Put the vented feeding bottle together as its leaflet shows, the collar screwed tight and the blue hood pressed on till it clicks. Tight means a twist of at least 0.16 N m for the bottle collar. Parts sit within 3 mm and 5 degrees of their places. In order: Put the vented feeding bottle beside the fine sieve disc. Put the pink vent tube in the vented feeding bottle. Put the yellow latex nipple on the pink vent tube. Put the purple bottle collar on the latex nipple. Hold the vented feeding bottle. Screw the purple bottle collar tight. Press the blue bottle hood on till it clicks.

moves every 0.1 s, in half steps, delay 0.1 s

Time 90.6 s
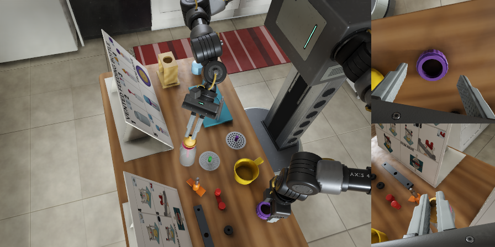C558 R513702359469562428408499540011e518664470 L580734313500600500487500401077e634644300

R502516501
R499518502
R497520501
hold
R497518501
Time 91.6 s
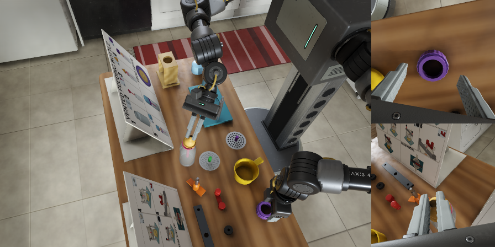C558 R514702359468561427408499539012e518665471 L580734314500600500487500401077e634644300

hold
R499502502
R499506502
R499510502
R500512500
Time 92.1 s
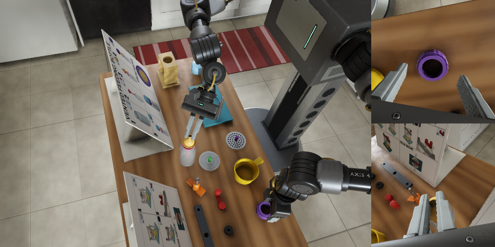C558 R513703359469562428408500540011e518665470 L580734313500600500487500401077e634644300

R500510500
R500506500
hold
hold
hold
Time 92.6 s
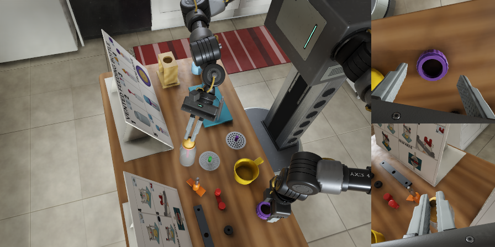C558 R513704359469562428408500540011e518666471 L580734313500600500487500401077e634644300

R500502500500500500523 L497516501
R501498503 L497532501
R504478511 L497544501
R506456520498498499500 L497546501
R508458536495492502500 L497538501
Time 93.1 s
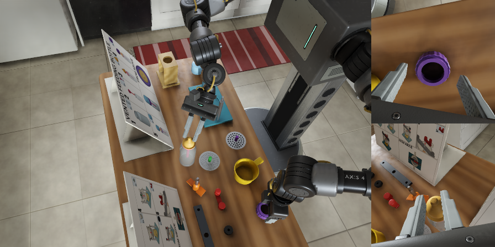C558 R513703360469562428408500540031e518665471 L580739313500600500487500401077e633646300

R506478551489484504516 L499526502
R499508565482476505500 L499514502
R493530569478470505520 L497506501e496496500
R490552568476468505500
R490562557476468505518 L500500500
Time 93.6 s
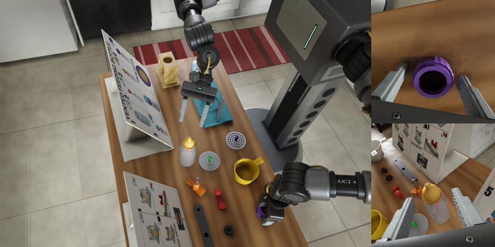C558 R514700373479553418403500525065e510671491 L579746314500600500487500401077e631648300

R494574539474468504500
R494578517475468502500
R497576497479474502500
R499564482484480502500
R501538483
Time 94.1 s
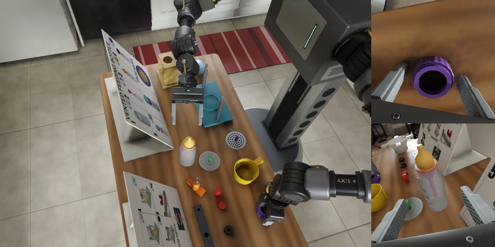C558 R512718381501535406400500499083e513690509 L579746314500600500487500401077e631648300

R501514492496496498500
hold
hold
hold
L500500500500500500460
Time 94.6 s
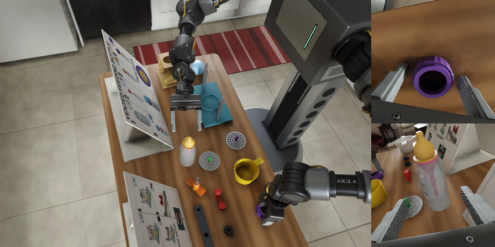C558 R512723379506531405400500494083e515693507 L579746314500600500487500401077e631648300

L500500500500500500460
L500500500500500500460
L500500500500500500460
L500500500500500500460
L500500500500500500490
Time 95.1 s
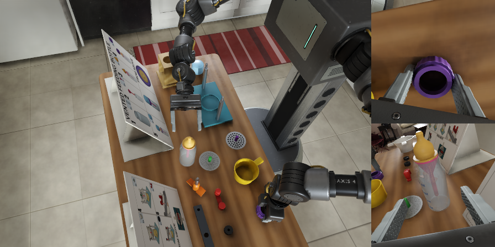C558 R512723378506531405400500494083e515693507 L579746313500600500487500401055e631648300

R501504492 L499488502500500500490
R502510475 L497464503500500500490
R504518458 L486438511
R503524444 L473420525
R504528438 L458410536e464454508
R503528435 L448410543e450436513
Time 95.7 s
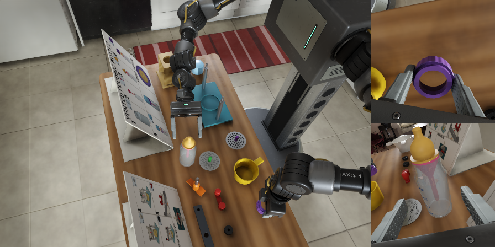C558 R513726371506531405400500494083e517695499 L577735316500600500487500401055e630644300

R502522446 L443414545501500498500e441432520
R503516460 L439418549e435424528
R502510477 L437422548e433430533
R501506487 L431424550e432430540
R501504494 L427430551e432434544
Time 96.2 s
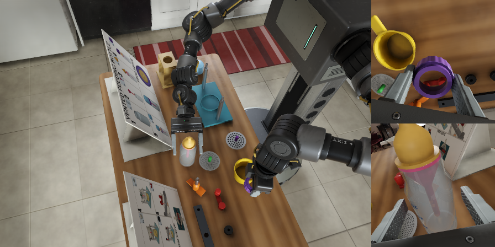C558 R513732359506531405400500494083e523696485 L562714327500600500487500401055e616627306

R499502497 L423438549e430442550
L417446548e426454552
L411454548
L403466545
L399482540
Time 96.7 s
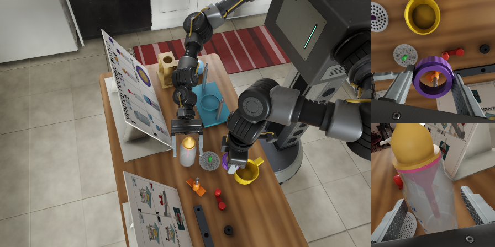C558 R513732358506531405400500494083e523696484 L539698340501600500487500401055e593612322

L395500534
L393514524
L399522514
L412520507e432520568
L440512502
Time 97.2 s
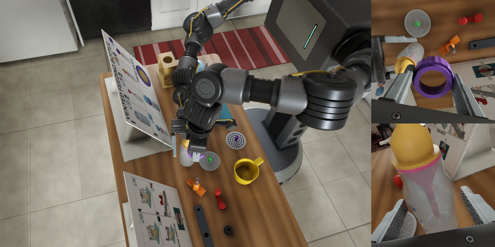C558 R513732358506531405400500494083e523696484 L516699347501600500487501401055e574615336

L471504500
hold
hold
hold
R500500500500500500460
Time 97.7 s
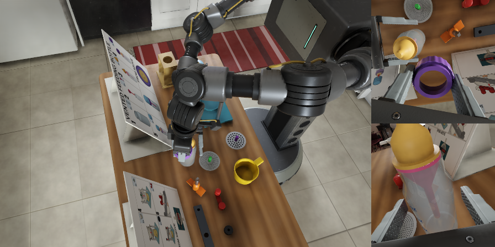C558 R513732358506531405400500494083e523696484 L508700347500600500487500401055e568617343

R499500502500500500460
R500500500500500500460
R500500500500500500460
R502498501500500500460
R500498500500500500490
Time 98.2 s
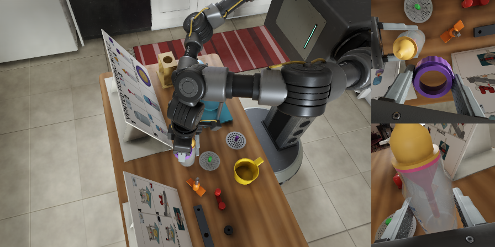C558 R513732358506531405400500494057e523696484 L508700347500600500487500401055e568617343

R500500500500500500490 L500500500
R500500500499500502490
hold
R502500501500500500500
hold
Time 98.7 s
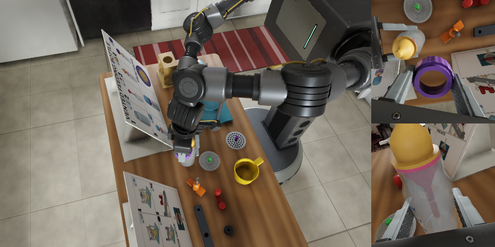C558 R513732358506531405400500494057e523696484 L508700347500600500487500401055e568617343

R500500500
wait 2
L509500519501500507500
L519502541503500512500
L529508559503500519500
L530516561503500523500
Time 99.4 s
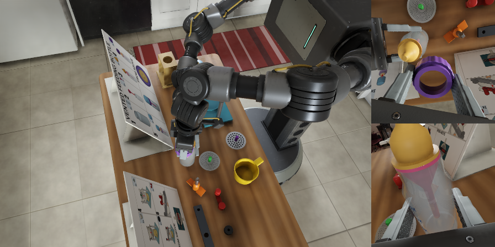C558 R513732358506531405400500494057e523696484 L510701352495600501487500401055e573617336

L523528547505500524500
L512536527505500518500
L504538511504500511500
L501532503
L500524500
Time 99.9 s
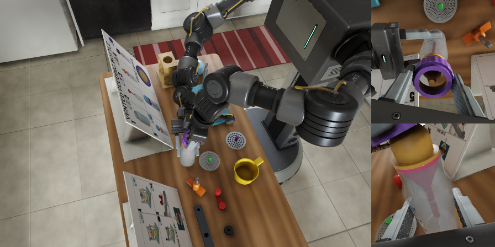C558 R513732358506531405400500494057e523696484 L514708360480598503487500401055e578622329

L502520501e494506504
L500516500
L499512502
L497508501
L495504502
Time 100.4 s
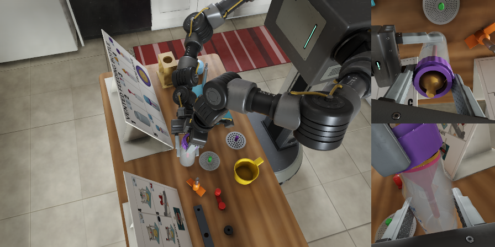C558 R513732358506531405400500494057e523696484 L514713360479598503487501401055e578624328

L496506500500500496500
L498506499498500490500
L500506500496500479500
L500506500496500470500
L502506501496500474500
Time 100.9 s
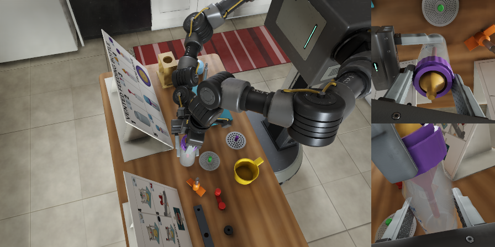C558 R513732358506531405400500494057e523696484 L513714360490599502487501401055e571625335

L501506503497500483500
hold
L503504499
hold
hold
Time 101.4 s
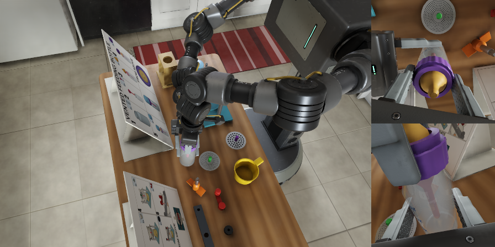C558 R513732358506531405400500494057e523696484 L513715361499600500487500401055e568625339

L503504499499546497500
L503504499499592497500e495480515
L503504499499616497500
L503504499498618499500e497486512
L503504499498622499500
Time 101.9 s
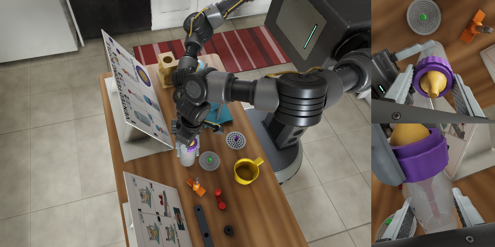C558 R513732358506531405400500494057e523696484 L513715361499600501433500426055e568621341

L501504498498622499500e496502505
L501504498498620499500
L501504498498620499500e495508502
L501504498498620499500e497506501
L501504498498618499500
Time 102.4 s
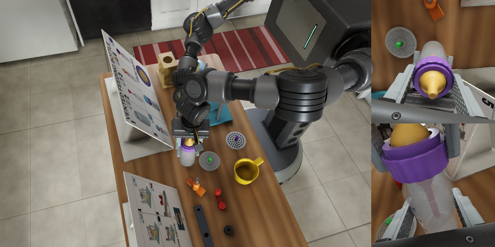C558 R513732358506530405400500494057e523696484 L513715361500600501401500511055e568621342

L501504498498620499500e499500502
L500504500497620501500
L500504500497618501500e499508497
L500504500497620501500
L501504498500620500500e499506497
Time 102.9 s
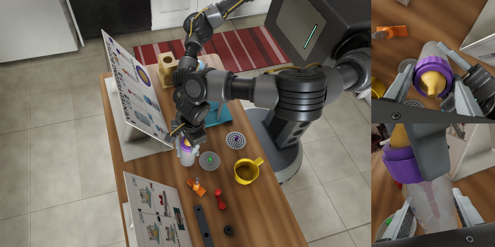C558 R513732358506530405400500494057e523696484 L513715361500600500459500591055e567621342

L501504498500620500500
L500504500500620500500e499506497
L500504500499620502500
L500504500500618500500e501504498
L500504500500620500500e502504496
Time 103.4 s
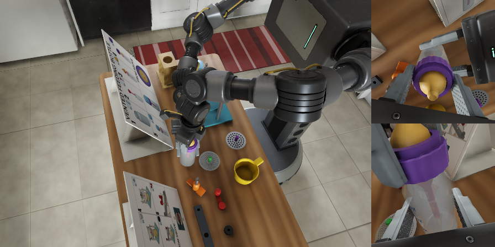C558 R513732358506531405400500494057e523696484 L513715361500600500558500581055e567621342

L500504500500620500500
L502504501500620500500e500506496
L502504501500622500500
L502504501500614500500
L501504498500574500500
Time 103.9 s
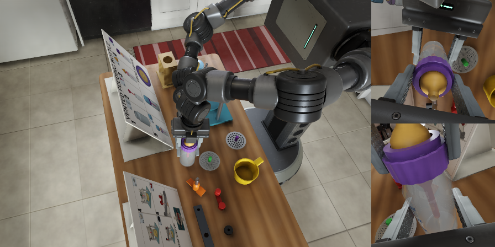C558 R513732358506531405400500494057e523696484 L513715361500600500598500480055e567620342

hold
L500504500501506498500
hold
L502504501
L500500500500500500500
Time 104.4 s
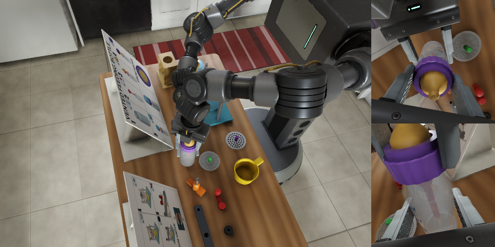C558 R513732358506531405400500494057e523696484 L513715361500600500591500459055e567619343

hold
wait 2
L502502501500498500513
L502504501500488500500
L502504501500450500500
L500502500500410500500
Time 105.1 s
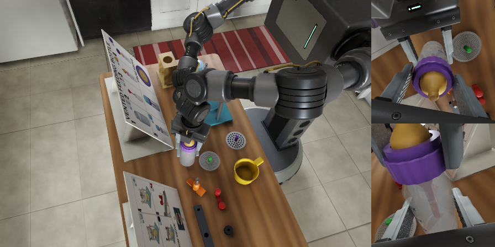C558 R513732358506531405400500494057e523696484 L513716361500600500594500466068e567621342

L500498500500388500500
L500498500500384500500
L500500500500382500500
L500500500500384500500
L500500500500382500500e500510496
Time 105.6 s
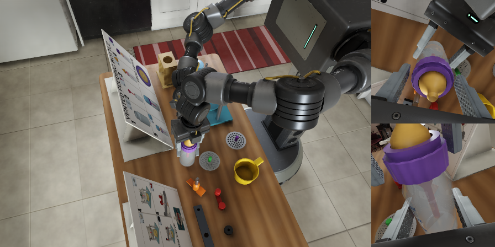C558 R513732358506531405400500494057e523696484 L513716361500600500581500558068e567627339

L500498500500382500500e501502498
L500498500500382500500e499498502
L500500500500384500500e500500500
L500500500500384500500e499496502
L500500500500382500500
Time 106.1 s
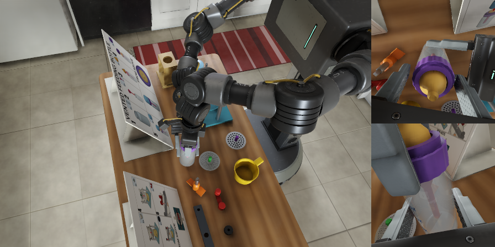C558 R513732358506531405400500494057e523696484 L513716360500600500503500600068e567627339

L500498500500382500500e499498502
L500500500500382500500e499498502
L500498500500382500500e498496504
L502500501500382500500e500502500
L503498499500384500500e499498502
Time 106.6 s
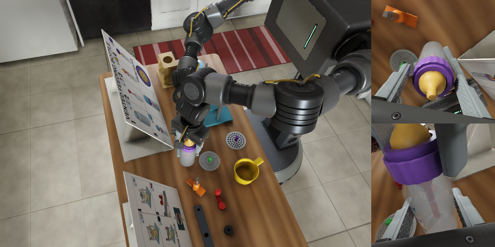C558 R513732358506531405400500494057e523696484 L513716360500600500415500553068e567627339

L502498501500384500500e497500503
L500500500500382500500e499498502
L500500500500388500460e500500500
L500500500500426500460
L500498500500466500460
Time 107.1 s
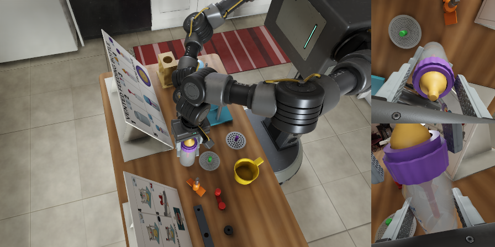C558 R513732358506531405400500494057e523696484 L513716360500600500410500456068e567627339

L502500501501492498460
L502500501501498498490
L502500501500500500490
L502500501500500500490
hold
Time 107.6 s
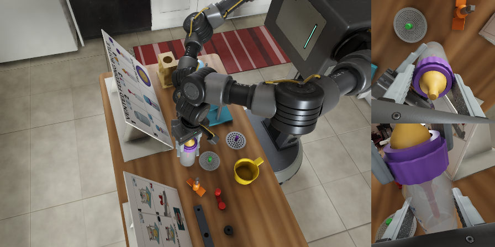C558 R513732358506531405400500494057e523696484 L513715360500600500418500443056e567627339

hold
hold
L500500500500548500500
L500500500500594500500
L500500500500616500500e498474514
L500500500500618500500
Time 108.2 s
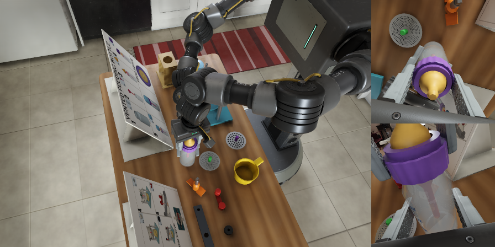C558 R513732358506531405400500494057e523696484 L513716360500600500402500480056e567624340

L502500501500618500500
L502500501498618499500e497492507
L502500501498620499500
L500502500499620497500e499500502
L500500500501620498500e497504501
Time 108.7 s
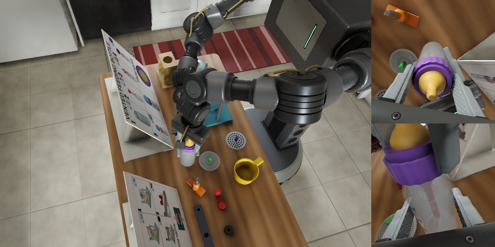C558 R513732358506531405400500494057e523696484 L513716360499600500433500575056e567621342

L502500501501618498500
L502500501500618500500e499498502
L502500501498618499500e499500502
L502500501498618499500e499508497
L502502501500618500500
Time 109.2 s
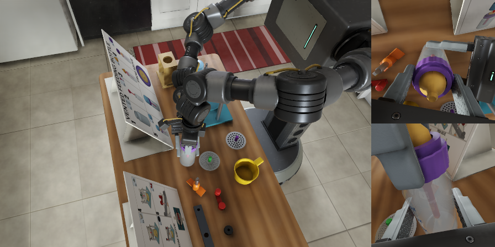C558 R513732358506531405400500494057e523696484 L513716361499600500521500598056e567621342

L503502499500618500500e500500500
L503500499498618499500e499498502
L502502501498618499500e497504501
L500502500500620500500
L503502499500620500500
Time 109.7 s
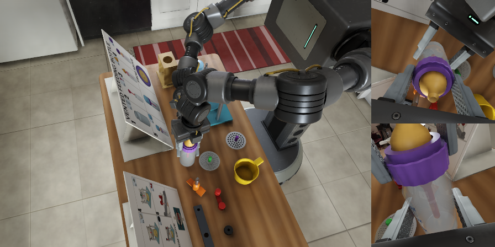C558 R513732358506531405400500494057e523696484 L513716361499600500595501532056e567621341

L503500499500612500500
L502500501498574499500
L500500500499530497512
L500500500501502498500
L500500500500488500500
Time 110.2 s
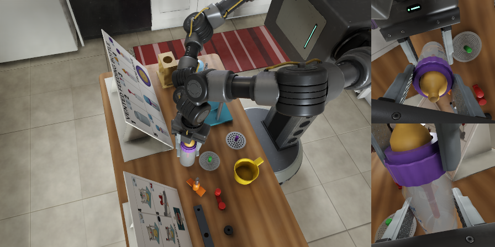C558 R513732358506531405400500494057e523696484 L513716361500600500591500459056e567618344

L500500500500452500500
L500500500500416500500
L500500500500396500500
L500500500500392500500
L500500500500390500500
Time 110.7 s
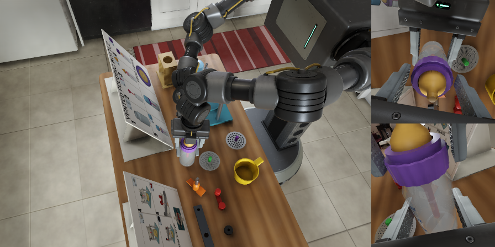C558 R513732358506531405400500494057e523696484 L513716361500600500600500507068e567621342

L500500500500390500500
L500500500500390500500
L500500500500390500500
L500500500500390500500e497506501
L500500500500392500500e498498504
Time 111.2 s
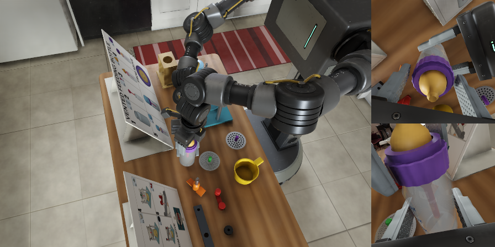C558 R513732358506531405400500494057e523696484 L513716361499600500551500586068e567627339

L500498500500392500500
L502500501501390498500e500500500
L500500500500390500500
L500498500500390500500e498494504
L500500500500390500500e499498502
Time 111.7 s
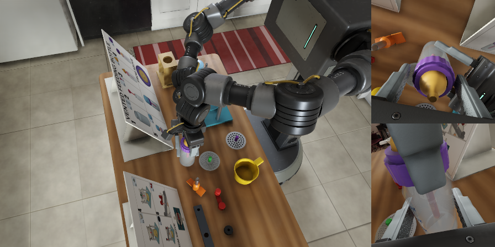C558 R513732358506531405400500494057e523696484 L513716360500600500459500591068e567628339

L500498500500392500500e498492505
L502500501500392500500
L503500499500398500460e499498502
L501502498500430500460
L500498500500468500460
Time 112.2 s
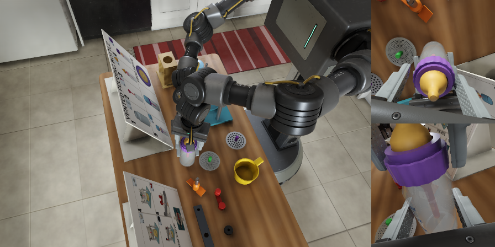C558 R513732358506531405400500494057e523696484 L513716360500600500402500520068e567627339

L500500500500490500460
L502500501500498500490
L502500501501500498490
L500500500501502498490
hold
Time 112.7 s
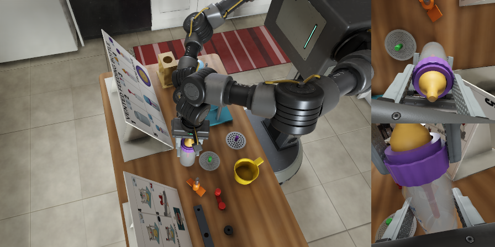C558 R513732358506531405400500494057e523696484 L513716360500600500400500505057e567627339

L502500501500500500500
hold
hold
hold
L500500500501546498500e499486508
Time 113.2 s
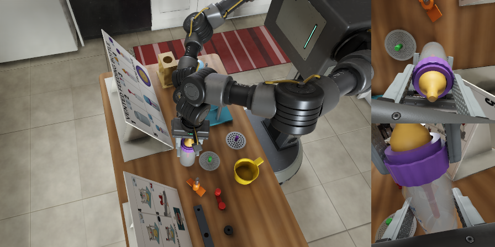C558 R513732358506531405400500494057e523696484 L513716360500600500400500505057e567627339

L500500500500592500500
L502500501500616500500
L502500501500616500500
L502500501500616500500
L502500501499618497500e498488510
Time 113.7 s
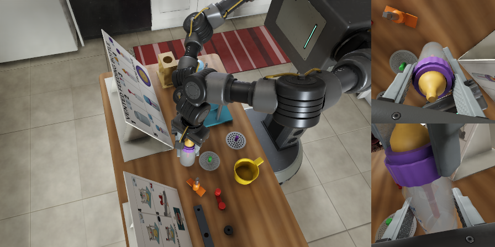C558 R513732358506531405400500494057e523696484 L513716360499600500435500576057e568622341

L502500501499618497500e498496505
L500500500498618499500
L500500500500618500500e498504499
L502500501500618500500
L503500499500618500500e498504499
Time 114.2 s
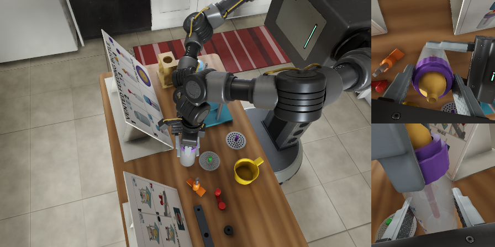C558 R513732358506531405400500494057e523696484 L513716361499600500522500598057e567621342

L502500501498618499500e499500502
L502500501498616499500e498506499
L502500501498614499500
L503500499501590498500e499498502
L503500499501566498500e498506499
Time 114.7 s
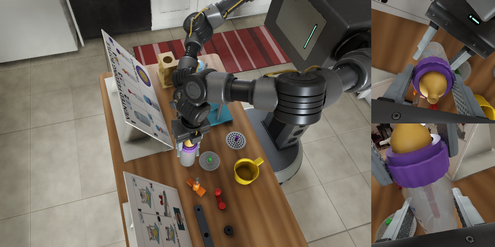C558 R513732358506531405400500494057e523696484 L513716361499600500597501524057e567621342

L501500498500548500500
L500500500498542499500
L500500500498540499500
L502500501498538499500
L503500499500534500500
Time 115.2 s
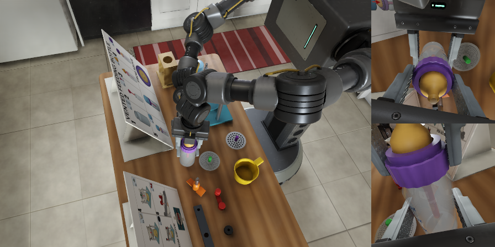C558 R513732358505531405400500494057e523696484 L513716361499600500599501487057e567621342

L503500499500530500500
L501500498501522498500
L500500500499514497500
L500500500498510499500
L502500501498510499500
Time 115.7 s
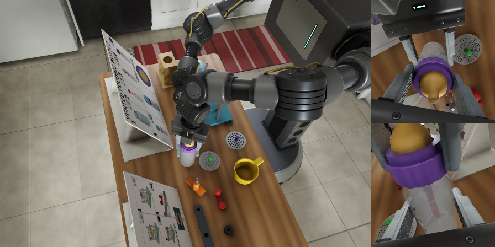C558 R513732358505531405400500495057e523696484 L513716361500600501594501465057e567620343

L503500499500510500500
L503500499500508500500
hold
R500500500500500500500 L500500500500500500500
hold
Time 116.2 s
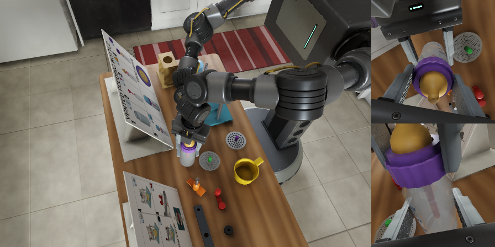C558 R513732357504531405400500496057e523696484 L513716361499600501592501461057e567620342

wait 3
R500500500500498500524
hold
L500500500500500500500
hold
hold
